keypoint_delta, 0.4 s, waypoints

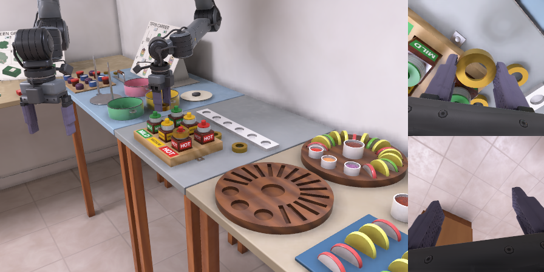R -393 377 889, 2 100 -5, 98 -3 -21, 94. L -165 484 1330, -1 100 1, 42 0 91, 50. Base. Camera 573, -1 42 91, 100 3 0

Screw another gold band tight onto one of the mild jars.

R499500500501501498502500499 L491461454450501490555501507 B500500500
